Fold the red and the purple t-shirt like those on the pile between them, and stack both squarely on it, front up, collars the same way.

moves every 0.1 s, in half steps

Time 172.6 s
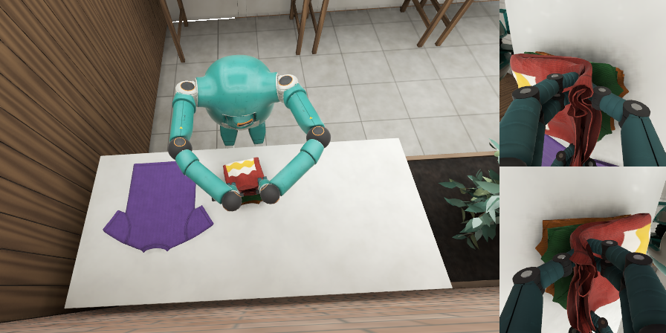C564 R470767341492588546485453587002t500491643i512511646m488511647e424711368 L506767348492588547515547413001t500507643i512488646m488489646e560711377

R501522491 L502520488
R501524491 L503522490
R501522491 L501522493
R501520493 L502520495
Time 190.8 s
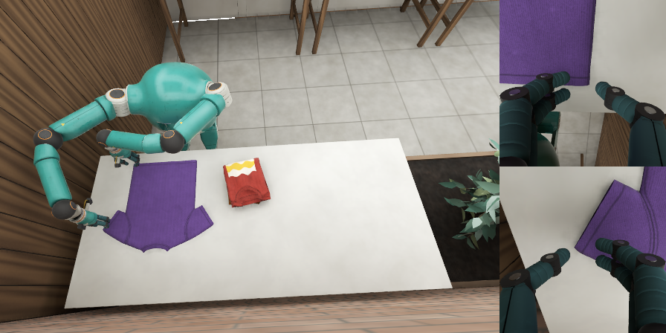C564 R320776311500600500600500504030t500476645i512523646m488523646e292704378 L341776387500600500400500496030t500524646i512477647m488477647e415710376

R499520492500500496500 L498518496500500496500
R498522490500500496500 L498522496500500496500e485506506
R499520492500500496500 L498520496500500496500
R500518494500500496500 L499518498500500496500
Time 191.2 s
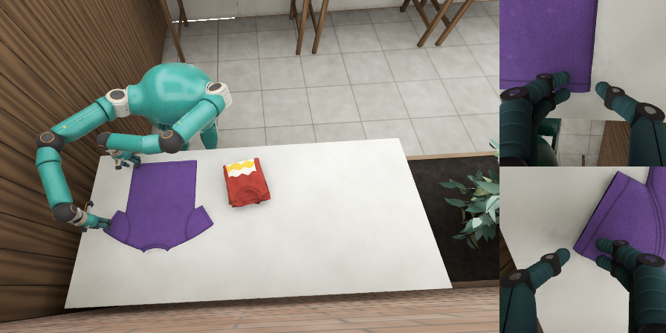C564 R320781309503600500600497504030t500476645i512523646m488523646e293707377 L341781386503600500400503496030t500524646i512477647m488477647e413712377

R498516496500500496500 L499516498500500496500
R500516500 L500516500
R500514500499500498500 L500514500
R502512499 L500512500
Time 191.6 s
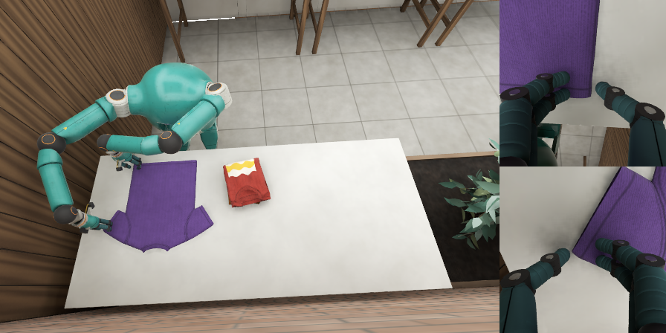C564 R320784309505600500600495504030t500476645i512523646m488523646e293709376 L341784386505600500400505496030t500524646i512477647m488477647e412714378

R500510500 L500510500
R500508500 L500508500
R500508500e502498499 L500506500
Re504494498 L500504500
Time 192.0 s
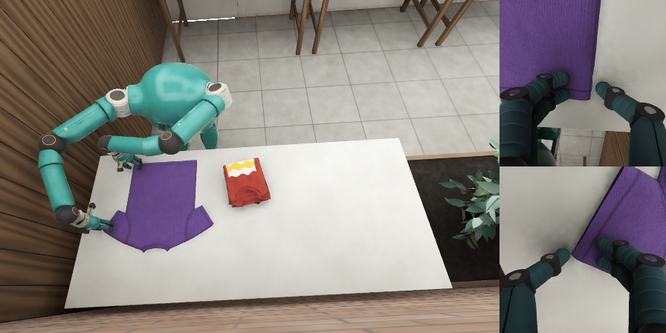C564 R320786309505600500600495504030t500476645i512523646m488523646e293710376 L341785386505600500400505496030t500524646i512477647m488477647e412715378

hold
hold
hold
R502502499t500501500i500499500 L502504499t500498500i500501500m500502500
R504502500t500505499i500496500m500497500 L504504500t500494498i500504499m500505499
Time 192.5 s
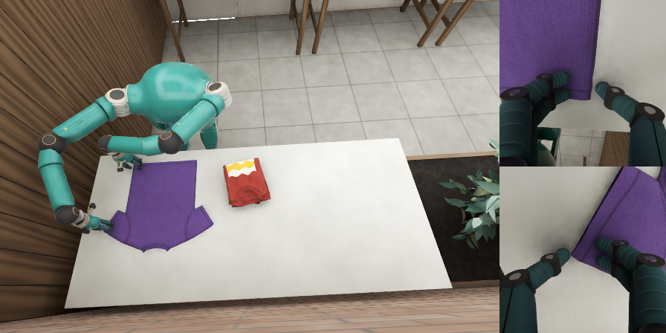C564 R320786309505600500600495504030t500476645i512522646m488523646e293709376 L341785386505600500400505496029t500523646i512477646m488478647e412715378

R506502500t500509497i500493498m500494498 L506504500t500490497i500507498m500508498
R506502500t500509497m500494498 L504502500t500491497i500507498
R504502500t500510497i500492498m500492498 L504502500t500491497i500507498m500507498
R504500500t500508498m500493499 L504500500t500502503i500499502m500500502
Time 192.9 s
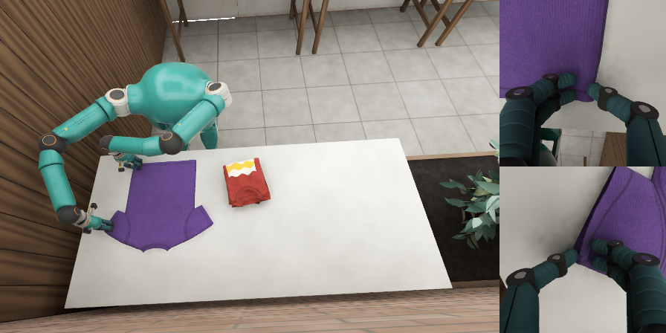C564 R321786309505600500600495504011t500487642i512515644m488516644e293709376 L343786386505600500400505496010t500513642i512485644m488486644e413715377

R504500500i500494499m500494499 L504500500t500502503i500500502m500501502
R504500500t500505499i500495499m500495499 L504500500t500501503i500501502m500501502
R504500500i500495499m500496499 L506502500i500503501m500502501
R504500500t500503500m500496500 L506504500t500496501i500504501m500503501
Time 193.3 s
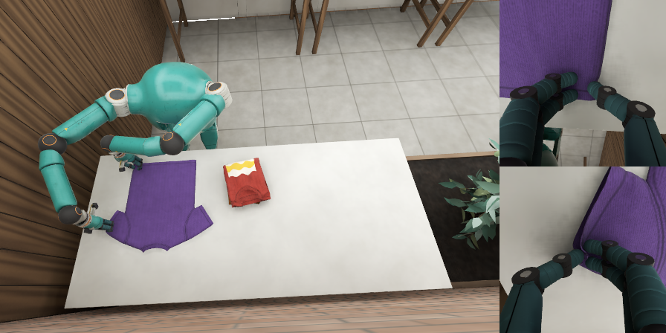C564 R322786309505600500600495504000t500493641i512509643m488510643e294709375 L344785386505600500400505496010t500514645i512486646m488488646e414714376

R506500500t500503500i500496500 L506504500t500499500i500501500m500500501
Rm500497500 L506504500t500494498i500504499m500504499
R504500498t500504499i500496499m500496499 L506504500t500489496i500508497m500508497
R504500500t500504499i500496499m500495499 L506504500t500487494i500509496m500510496
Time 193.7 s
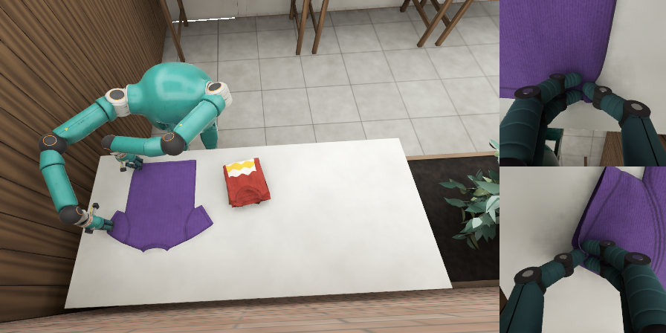C564 R324786309505600500600495504000t500494642i512507644m488508644e294709375 L345786386505600500400505496000t500506643i512492645m488493645e415714376

R504500500t500505499i500496499 L504502500
Ri500495499 Lt500494497i500505499
Rt500505498m500495499
Rt500506497i500494498m500494498
Lt500495498m500505498
hold
Lt500495498i500504498
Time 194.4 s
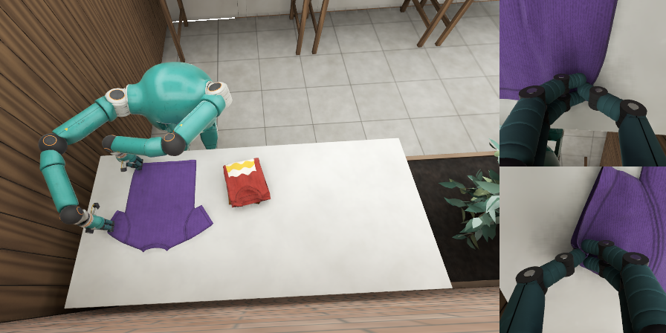C564 R324786309505600500600495504000t500494642i512507645m488508645e294709375 L345786386505600500400505496000t500502642i512496644m488497644e415714375

Lm500504499
R500500500 L500500500t500495498
R504494500 L502496499
R511484500501500502500 L506492500501500502500
R515476500499500503500m500494498 L509488501500500504500t500494498m500504499
R517474500499500503500 L509486501500500504500
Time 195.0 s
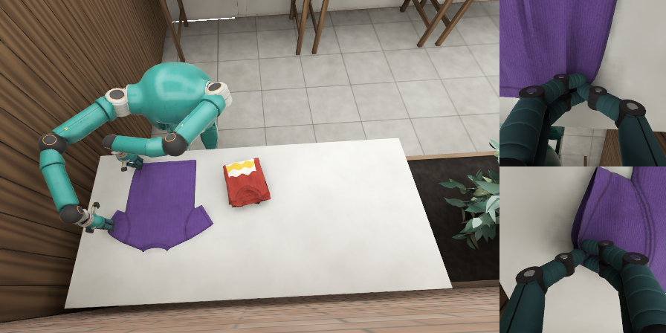C564 R326783309504600500600496504000t500494642i512506645m488508645e295708375 L346784386504600500400504496000t500502642i512496644m488498644e417713374

R518472501 L509484501500500504500i500505498m500505498
R518474501501500502500 L511486500t500494497i500506498
R517478500 L509488501499500503500
R513480501499500503500 L506490500502500504500
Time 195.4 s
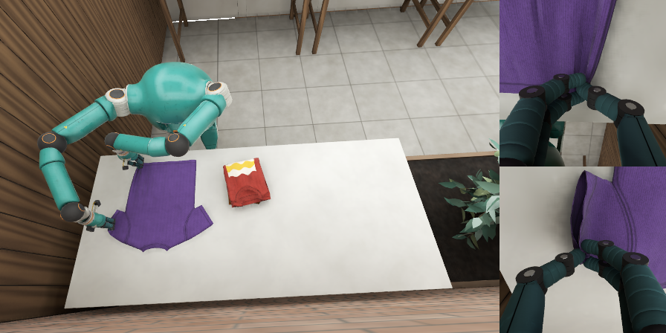C564 R330777309503600500600497504000t500494642i512506645m488508645e297706374 L348781386501600500400501496000t500501642i512496645m488498645e421712373

R507488501 L504494500501500502500m500506498
R502498499501500502500 L503498501
hold
Lt500493497i500507498
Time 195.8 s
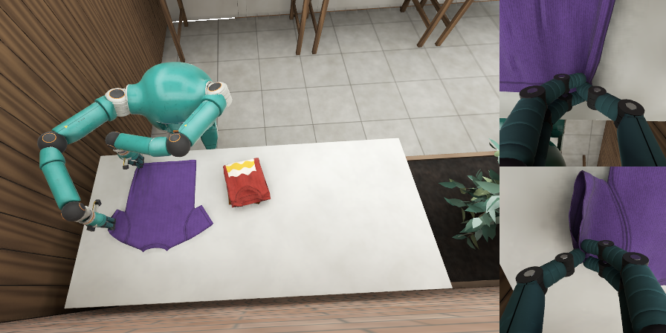C564 R330776309501600500600499504000t500494643i512506645m488508645e298705374 L349780386500600500400500496000t500501643i512496645m488498645e422711372

R501498502
R507484501 L504496500501500502500
R516470502 L509492501i500507497m500506497
R522466502499500503500e514476498 L511492500t500492496
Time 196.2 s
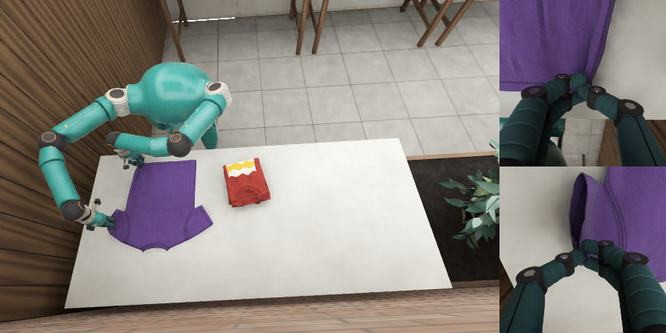C564 R332773309502600500600498504000t500494643i512506645m488508645e298704374 L350779386499600500400499496000t500501643i512496645m488498645e423711372

R524468501 L509492501499500503500
R524468501501500502500 L509492501
R526470500501500502500 L511492500501500502500
R528472500499500503500 L511494500501500502500e515492494
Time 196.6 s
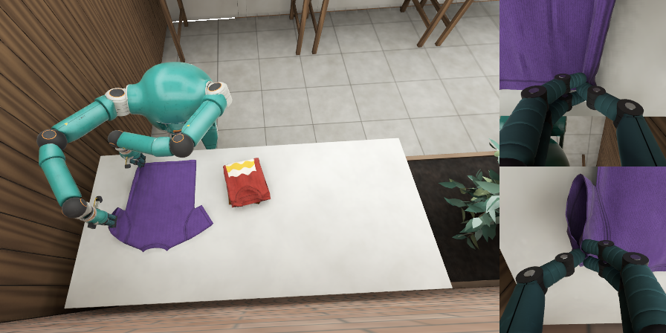C564 R337767309500600500600500504000t500494642i512506645m488508645e302699373 L351778386498600500400498496000t500501643i512496645m488498645e426710371

R529476501 L511494500e515492494
R529478503501500502500 L512494502501500502500e515494494
R531480502502500504500 L512496502501500502500e517496493
R533480502 L513496499499500503500e520494496
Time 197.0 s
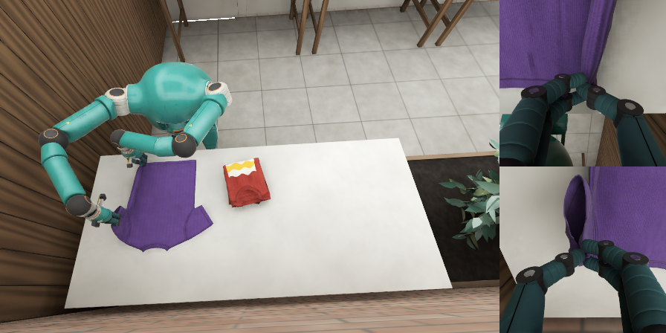C564 R344761310497600500600503504000t500494642i512506645m488508645e306697372 L354777386496600500400496496000t500501643i512496645m488498645e429708370

R535482501 L513496499499500503500
R535484501499500503500 L513496501501500502500
R537484500 L513494501501500502500
R540486503501500502500 L513496501501500502500
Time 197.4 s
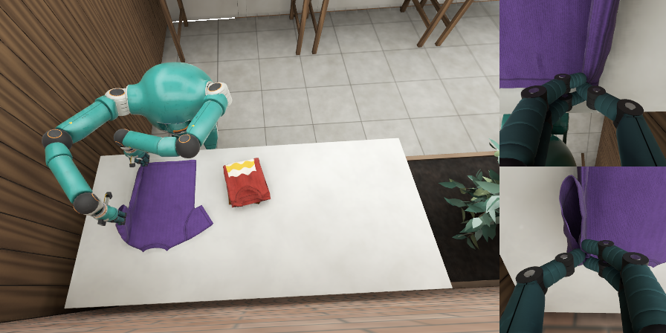C564 R350758310496600500600504504000t500494643i512506645m488508645e311695370 L357776386494600500400494496000t500501643i512496645m488498645e433708369

R538488504501500502500 L511498500501500502500
R524492501 L506500500
R508498499 L503500501
hold
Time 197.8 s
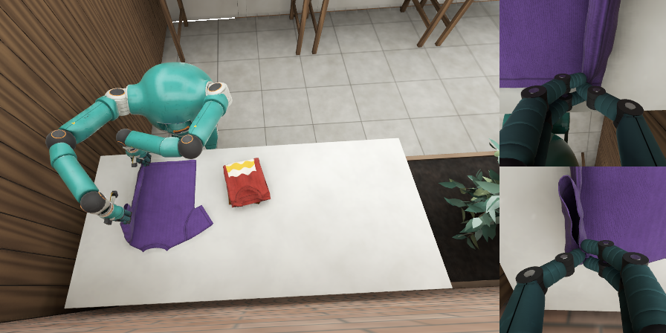C564 R357755310495600500600505504000t500494642i512506645m488508645e315695369 L359775386493600500400493496000t500501643i512496645m488498645e435708368

hold
hold
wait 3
R518504501499500503500e517494495 L506500500499500503500
R535508501500500504500e531494492 L513502501498500505500
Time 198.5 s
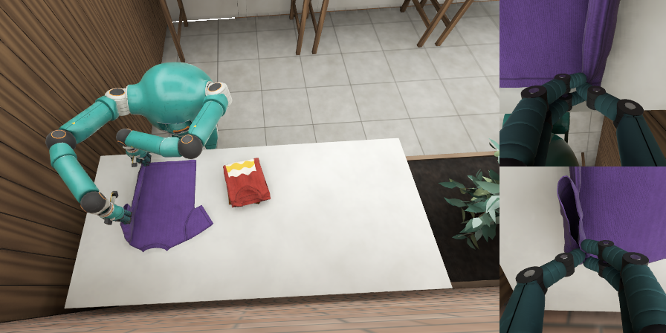C564 R357756310495600500600505504000t500494643i512506645m488508645e316694369 L359775387493600500400493496000t500501643i512496645m488498645e435708368

R544510502500500504500 L518502501500500506500
R542512502500500504500 L517502500500500506500
R539514501500500504500 L515504500500500506500
R538514502500500504500 L515504500500500504500
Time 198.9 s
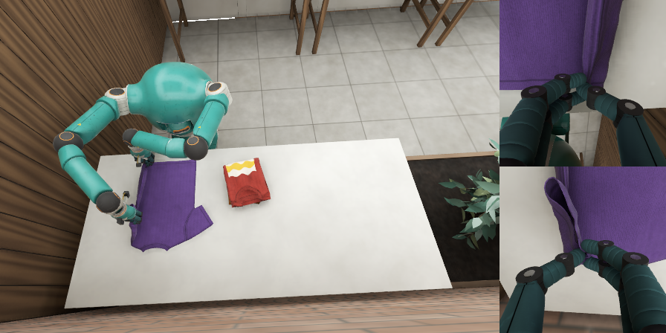C564 R367758310491600499599509504000t500494643i512506645m488508645e324695366 L362776387488599500401488496000t500501643i512496645m488498645e441708367

R536514503500500504500 L515504500500500504500
R533516502500500504500 L513504499500500506500
R530518501500500504500 L511504500500500506500
R529518501500500504500 L513504499500500504500
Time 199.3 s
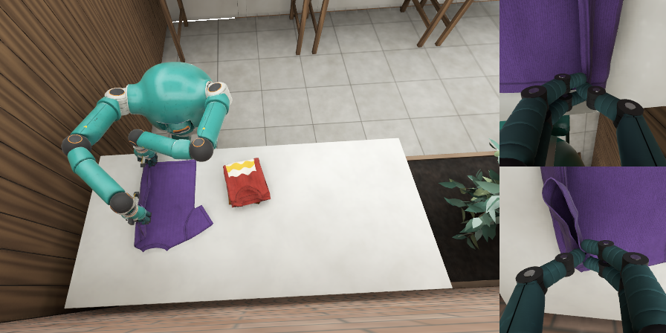C564 R374762311487599499599513504000t500494643i512506645m488508645e331697365 L365777387484599500401484496000t500501643i512496645m488498645e446709365

R527518502 L512506502500500504500
R526520500499500503500e530506494 L512506502500500504500
R526522500500500504500e533508495 L511506500500500506500
R524522501e528510495 L511506500500500506500
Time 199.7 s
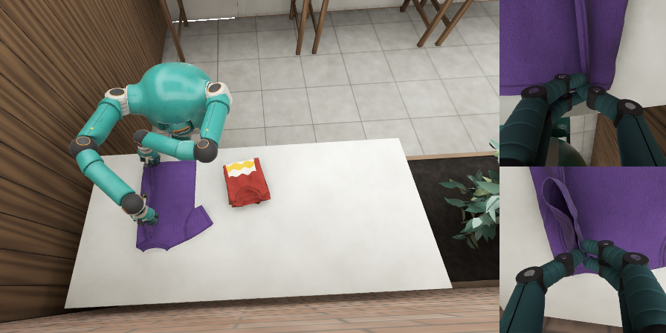C564 R380766311484599499599516504000t500494643i512506645m488508645e337699363 L368778387480598499402480496000t500501643i512496645m488498645e450711365

R522524502500500504500 L511508500500500504500
R522526502 L509510501500500504500
R520530503500500504500t500507497 L509508501500500504500
R520530501 L509508501500500504500
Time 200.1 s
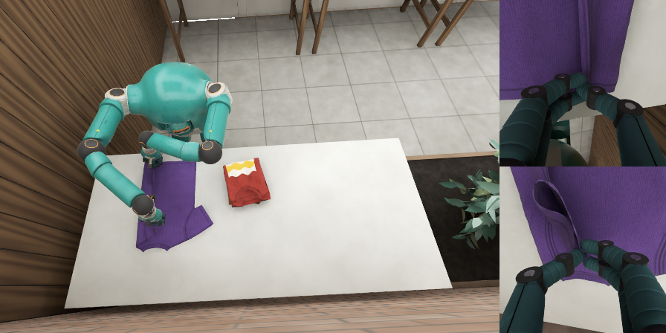C564 R385772311481598499598519504000t500494643i512506645m488508645e343702362 L370780387476597499403476496000t500501643i512496645m488498645e454713364

R520532501501500502500 L509510501500500506500e517504500
R518532501499500503500i500494498 L508512499500500506500
R515534500500500504500 L506512500500500504500
R513532499500500504500 L504510500500500504500
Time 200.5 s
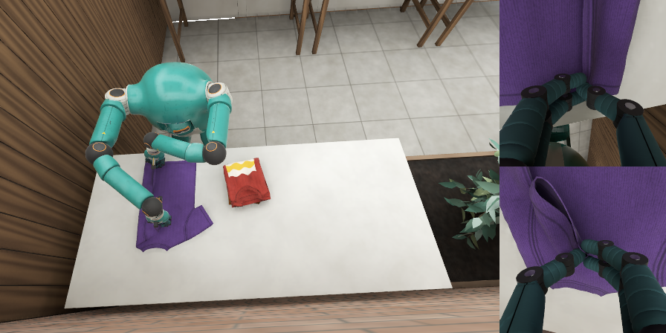C564 R388779311479598499598521504000t500494643i512506645m488508645e348707362 L371782387472596499404472496000t500501643i512496645m488498645e458714364

R507520501m500493498 L504506500
R503506501
R500500500
Rt500508497m500493497
hold
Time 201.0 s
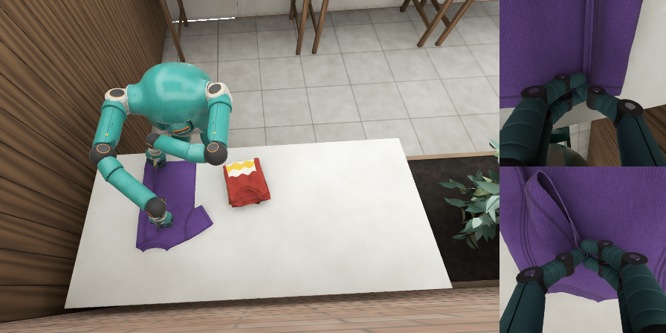C564 R389782311478597499597522504000t500494643i512506645m488507646e349709361 L372783387471596499404471496000t500501643i512496645m488498645e459715364

Ri500494498
Ri500493497
hold
Rt500508496m500492497 L504500500501500502500
R503500501501500502500 L509500501
R504502500 L513500499500500504500
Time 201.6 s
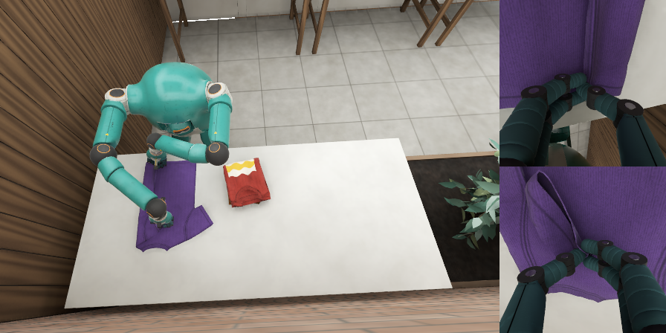C564 R390782312477597499597523504000t500494643i512506645m488508646e350709361 L373783387470595499405470496000t500501643i512496645m488498645e460715364

R504502500500500504500 L515500500
R502502499 L517502500500500504500
R504500500 L516502502500500504500
R504502500501500502500 L515500500
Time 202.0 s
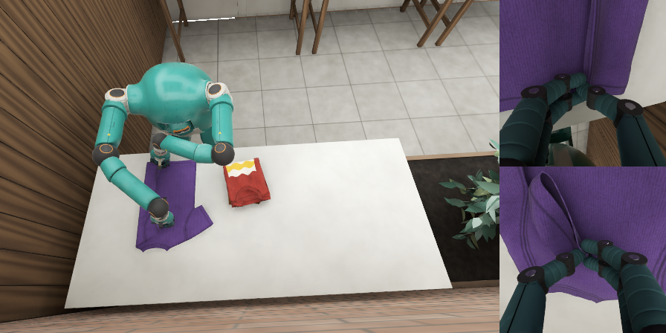C564 R390782311475597499597525504000t500494643i512506645m488507646e352709362 L376783387467594499406467496000t500501643i512496645m488498645e465716364

L511500500501500502500
L506500500
hold
hold
hold
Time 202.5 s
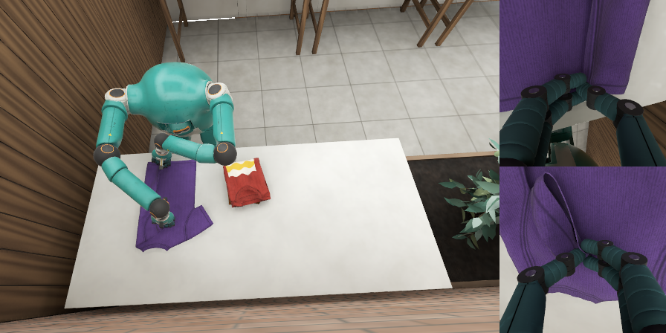C564 R391782311475597499597525504000t500494643i512506645m488507646e353710362 L378783387466594499406466496000t500501643i512496645m488498645e468717364

Rt500505498i500496498m500495498 Lt500497498i500504498m500503498
Rt500499501i500501500m500499500 Lt500505501i500498500m500496500
Rt500494502i500504501m500503501 Lt500510502i500494501m500492501
Rt500493502i500504501 Lt500510502i500494501m500492501
Ri500504501m500503500 Lt500507502m500494502
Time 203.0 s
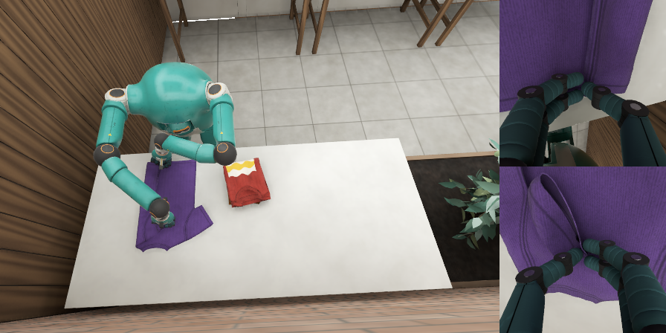C564 R391782311475597499597525504002t500490645i512509646m488509646e353710362 L378783387466594499406466496000t500509644i512492646m488492646e468717364

Rt500495500i500505500m500505500 Lt500506501i500495501m500494501
Rt500497500i500504500m500504500 Li500496500
Ri500502500
Rm500501500 Lt500501500
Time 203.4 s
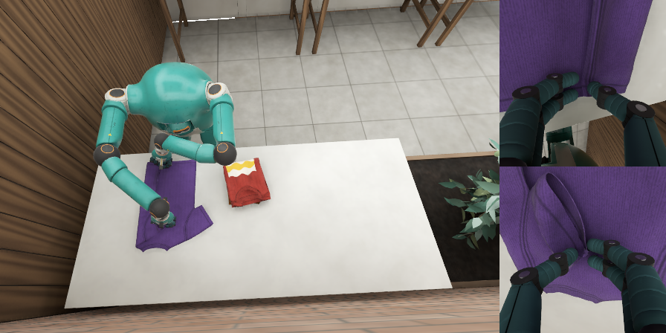C564 R391782311475597499597525504011t500485645i512513646m488514647e353710362 L378783387466594499406466496011t500515645i512487646m488487647e468717364

Rt500497500i500503500m500503500 Lt500503500i500496500m500497500
R502500499 Li500497500
hold
hold
Rt500497500i500503500m500503500 Lt500503500i500497500m500496500
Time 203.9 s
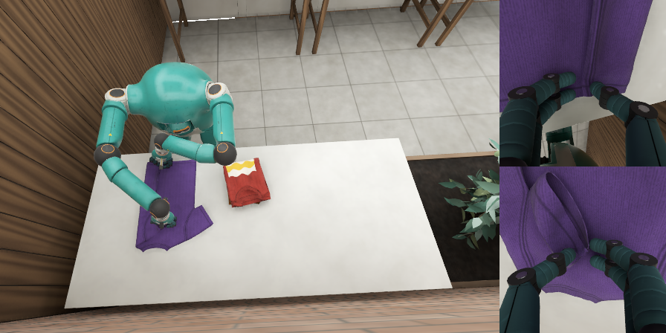C564 R391782311475597499597525504016t500483645i512516646m488516647e353710362 L378783387466594499406466496016t500517645i512484646m488484647e468717364

L502500499
R501500502
Lm500499500
Rt500497500i500504500m500503500 Lt500503500i500496500m500497500
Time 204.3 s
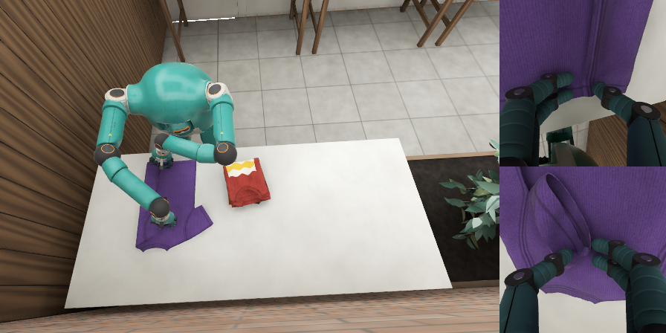C564 R391782312475597499597525504022t500480645i512519646m488519647e353710362 L378783387466594499406466496022t500520645i512481646m488481647e468717364

Rt500497500m500503500 L501498502t500503500
R502500499
L502500499i500499500
hold
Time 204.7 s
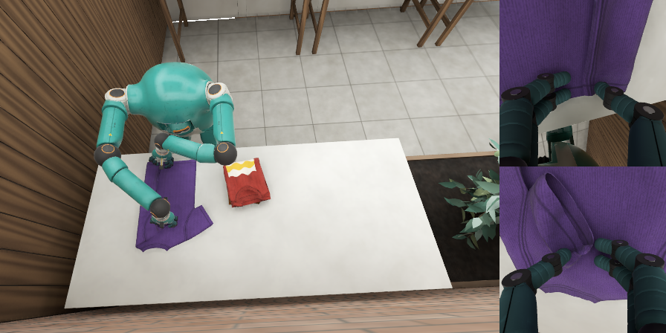C564 R391782311475597499597525504027t500477645i512522646m488522647e353710362 L378783387466594499406466496028t500523645i512478646m488478647e468716365

R503500501 L503500501
R506500500 L504498500
R511500500 L511498500499500498500
R513500501 L513498501
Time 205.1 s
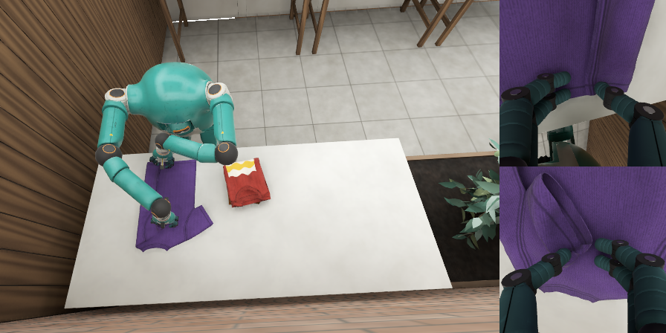C564 R392782311475597499597525504028t500477645i512522646m488522647e355710362 L379783387467594499406467496028t500523645i512478646m488478647e469716365

R516498502499500498500 L515498500499500498500
R515498500 L514498498501500497500
R513496501 L513498499500500496500
R511496500501500497500 L511498500
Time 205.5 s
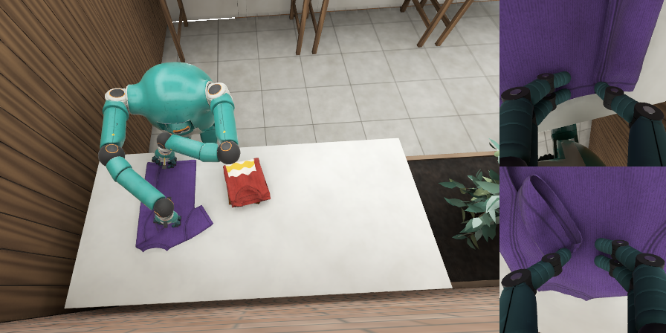C564 R396782312475597499597525504028t500477645i512522646m488522647e357711362 L382782387469595499405469496028t500523645i512478647m488478647e471715365

R507492501500500496500 L509494501500500494500
R504490500500500494500t500499500m500501500e492486501 L507488501500500489500t500501500
R503480501501500491500 L504480500500500489500
R503474501500500489500 L504476498500500489500
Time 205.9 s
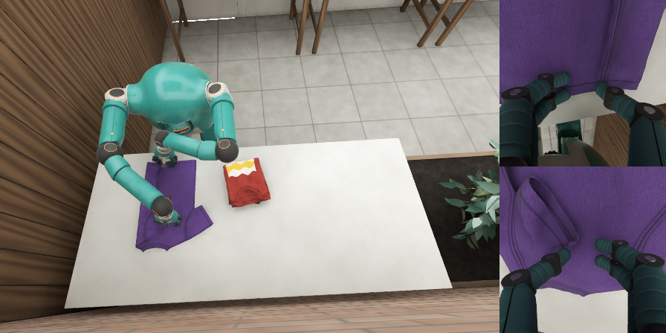C564 R397779312480598499598520504029t500477645i512522646m488522647e356708362 L384780387474597499403474496028t500523646i512478646m488478647e470711365

R503470503500500489500 L504470498502500488500
R503464503501500491500i500501500 L504464500501500487500i500499500m500499500
R501458502501500491500 L504460500499500487500
R499460503501500491500 L504460498500500489500
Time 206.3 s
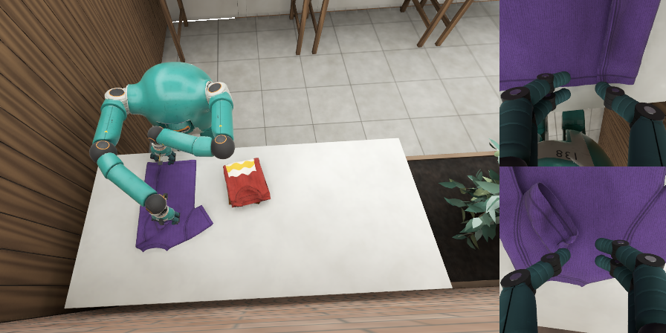C564 R398771312487599499599513504029t500476645i512523646m488523647e351704363 L385772387483599499401483496029t500524646i512477647m488477647e466705366

R499476503 L502476499
R501492502
L500500500
hold
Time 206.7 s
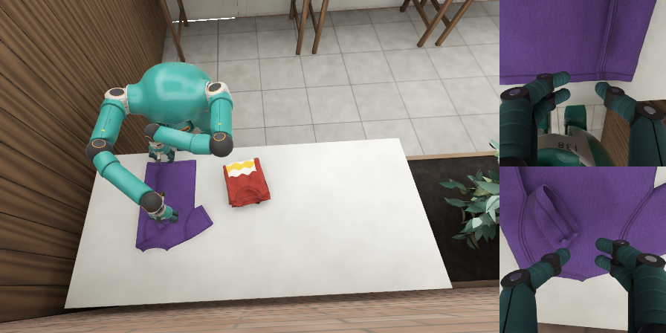C564 R398768313490599499599510504029t500476645i512523646m488523647e349703363 L386769387486599499401486496029t500524646i512477647m488477647e465703367

hold
B500496500
B500488500
B499480500
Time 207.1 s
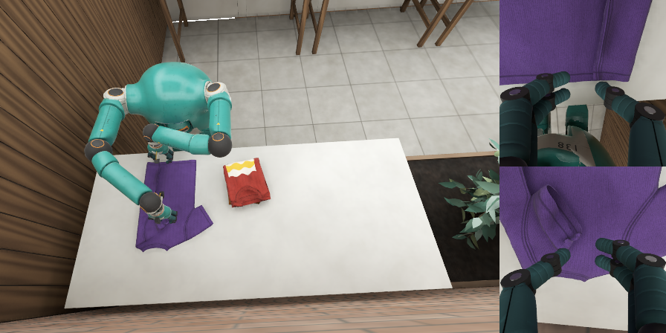C564 R395768313489599499599511504029t500476645i512523646m488523647e347703363 L383769387485599499401485496029t500524646i512477647m488477647e463703367

B499474500
B499470501
B499469501
B498470500
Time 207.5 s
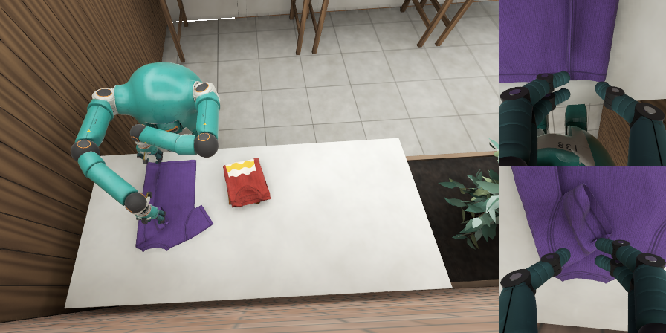C564 R382768313490599500599511504029t500476645i512523646m488523647e335703363 L370769387486599499401486496029t500524646i512477647m488477647e451703367

B498474500
B499480500
B500487500
hold
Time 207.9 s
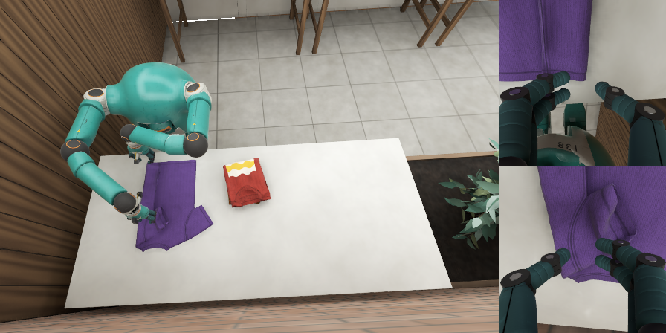C564 R374768313490599499599510504029t500476645i512523646m488523647e326703363 L362769387486599499401486496029t500524646i512477647m488477647e442703367

hold
hold
R500500500
hold
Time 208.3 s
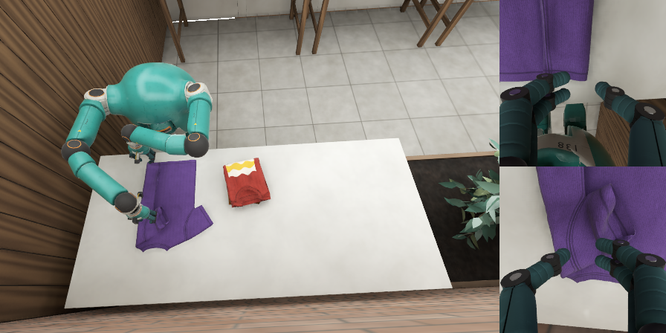C564 R374768313489599499599511504029t500476645i512523646m488523647e326703363 L362769387486599499401486496029t500524646i512477647m488477647e442703367

hold
hold
hold
R487518494500500496500 L508498499501494497500
R476536488501500491500 L515498500501488493500
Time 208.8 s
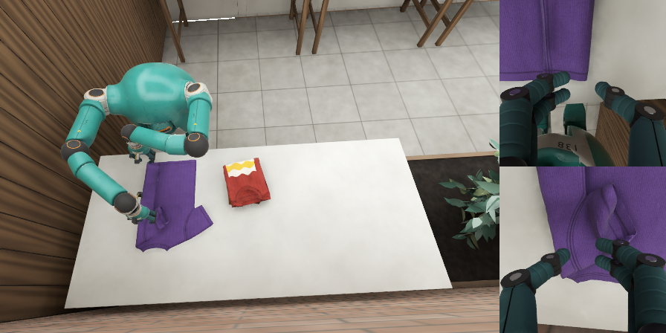C564 R373769312491600500599509504030t500476645i512523646m488523647e324704362 L363769387486599499401486494029t500524646i512477647m488477647e442703367

R475540486501500491500 L517498500501486493500
R483536490499500492500 L519496499501486493500
R488532492501500491500 L522496500501486493500
R493530494501500491500 L522498500501488491500
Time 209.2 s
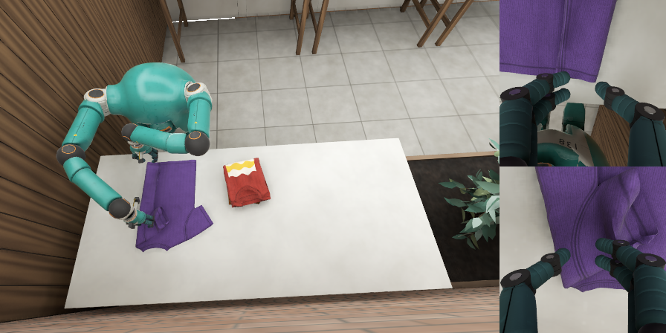C564 R369777310496600500600504504030t500476645i512523646m488523647e318708361 L366768387491600499402491485029t500524646i512477647m488477647e443701368

R500530496499500492500 L521498498501488491500
R507526497500500494500 L521496498501486493500
R512520497500500496500 L523496497501486493500
R517514500500500496500 L523498497501486493500
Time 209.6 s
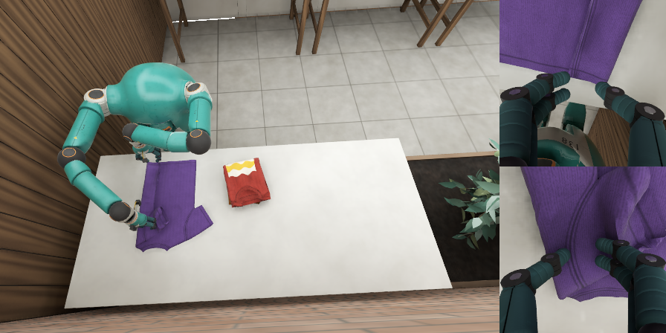C564 R370783309502600500600498504030t500476645i512523646m488523647e317712360 L372767387498600499404498474029t500524646i512477647m488477647e445699368

R522508500 L523498499502486495500
R524504501e522498502 L525498498501486497500
R527500502 L527498498500484500500e530488510
R532498504 L529500497500484500500
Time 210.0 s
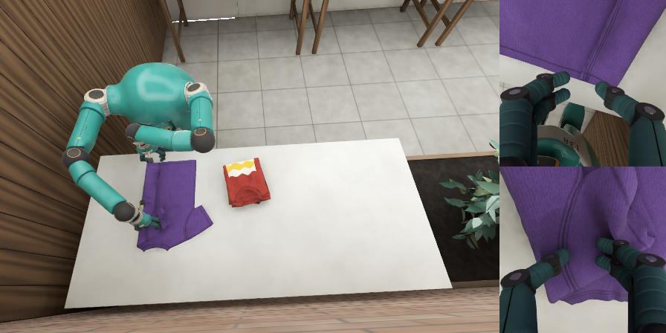C564 R375784310504600500600496504030t500476645i512523646m488523647e321713360 L377767386500600500407500463029t500524646i512477647m488477647e450698370

R535500505 L529498497500484500500
R534502504 L529498497500484500500
R534500504 L529498497500484500500
R535500505 L532500498500484500500
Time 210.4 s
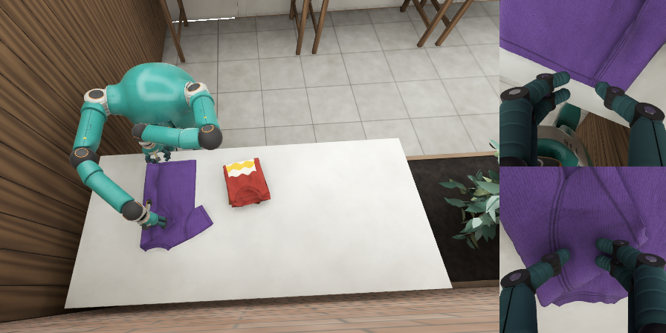C564 R383784310503600500600497504030t500476645i512523646m488523647e328714361 L384767386500600500412500452029t500524646i512477647m488477647e457697372

R536500505 L533498495500484500500
R538500504 L533498495500484500500
R538500504 L531498496500484500500
R538502504 L531498496502484499500
